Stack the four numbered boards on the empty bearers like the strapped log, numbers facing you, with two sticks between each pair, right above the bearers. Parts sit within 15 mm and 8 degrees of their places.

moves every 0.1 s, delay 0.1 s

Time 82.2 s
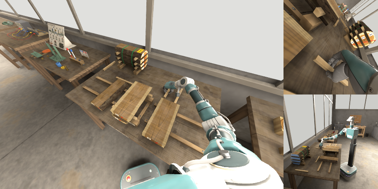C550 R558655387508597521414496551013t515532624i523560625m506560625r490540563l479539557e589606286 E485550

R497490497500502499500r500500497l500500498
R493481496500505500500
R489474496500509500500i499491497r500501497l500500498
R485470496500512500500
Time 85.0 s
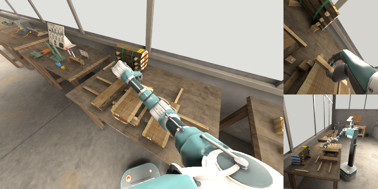C550 R492623377522597492547496588013t515532624i524560625m507560625r490543556l478542551e528604305 E485550

R500505498
Rt503517495
R500500499
hold
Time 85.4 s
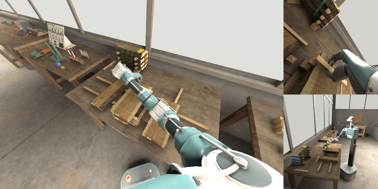C550 R492626376521597492549497587013t515532624i524560625m507560625r490543556l478542551e528605304 E485550

hold
R499501498500498500500t502513496i499493498m499493497
R499502497500496500500t500504499i500498499m500498499
R500503498500497500500t500499500i500501500m500501500
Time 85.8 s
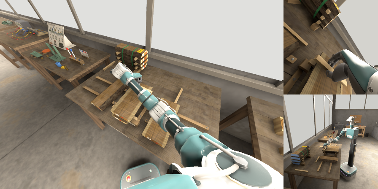C550 R492626376521597492548497588013t516532624i524560625m507560625r490543556l478542551e528605304 E485550

Rt500499500i500501500m500501500
Rt500499500i500502500m500502500
Rt500498500i500502500m500502500
Rt500495500i500505500m500507500r500499502l500499501
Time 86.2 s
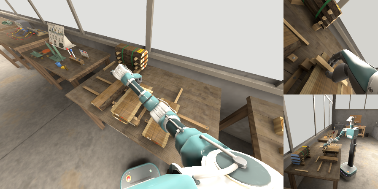C550 R492627376522597492545497589017t516530624i524562625m507562625r490543556l478542551e529606303 E485550

Rt500492500i500509500m500509500r500497503
R499496498r500498505l501498505
R499493499l501499504
R498489499r500500503
